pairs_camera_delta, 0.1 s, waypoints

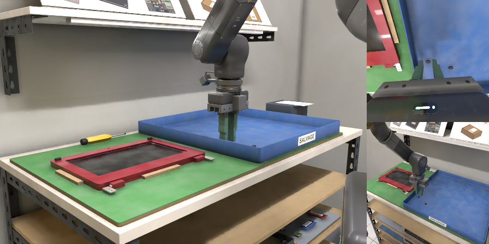R 115 40 912, 0 98 20, 71 -14 69, 23. Base. Camera 1064, 0 -98 -20

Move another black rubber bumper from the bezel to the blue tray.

position x=-46 y=-35 z=+24 rotation rx=-0.3 ry=+0.1 rz=+0.1 | base forward=+0 left=+0 turn_left=+0.0
